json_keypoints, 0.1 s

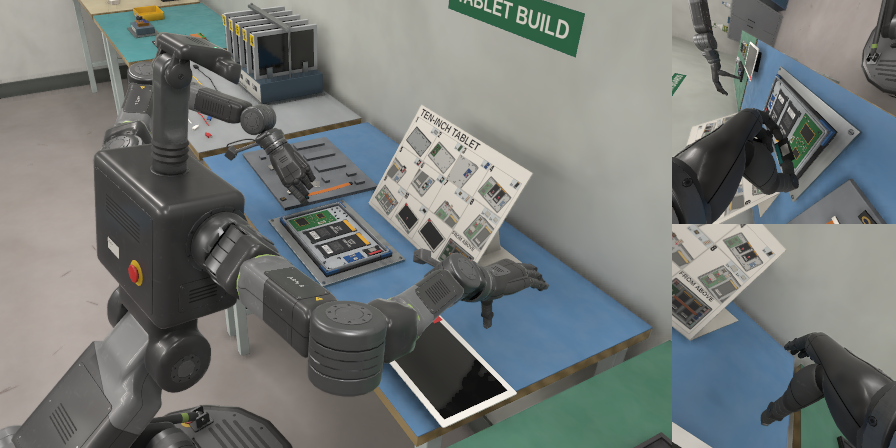R 475 -480 105, 41 -8 -91, 91 -4 42, 96, tips 15 -12 123, 21 106 124, 4 106 125, -13 107 122, -28 104 102. L 440 114 71, 45 -13 -88, 33 94 3, 21, tips 17 -22 107, 17 -70 108, 6 -45 64, -10 -41 58, -21 -41 53. Base. Camera -371 -975 878, 54 64 -55, 77 -64 1
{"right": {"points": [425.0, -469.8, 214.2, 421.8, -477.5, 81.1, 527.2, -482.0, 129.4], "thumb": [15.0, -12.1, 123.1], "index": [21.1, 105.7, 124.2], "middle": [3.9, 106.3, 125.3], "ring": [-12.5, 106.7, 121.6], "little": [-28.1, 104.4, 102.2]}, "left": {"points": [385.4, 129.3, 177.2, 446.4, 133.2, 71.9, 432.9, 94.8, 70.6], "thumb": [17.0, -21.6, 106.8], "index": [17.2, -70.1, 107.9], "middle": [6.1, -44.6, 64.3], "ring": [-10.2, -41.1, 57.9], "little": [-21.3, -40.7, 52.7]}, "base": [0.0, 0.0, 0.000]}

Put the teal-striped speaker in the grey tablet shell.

{"right": {"points": [425.0, -469.9, 214.3, 421.8, -477.6, 81.3, 527.2, -482.1, 129.6], "thumb": [14.9, -12.0, 123.1]}, "left": {"points": [375.6, 102.4, 177.5, 434.0, 93.6, 72.3, 421.7, 71.3, 70.5], "thumb": [17.4, -24.7, 105.3], "index": [18.0, -64.7, 106.2], "middle": [6.1, -44.1, 65.2], "ring": [-10.1, -40.9, 58.1], "little": [-20.6, -40.6, 52.8]}, "base": [0.1, 0.0, 0.000]}
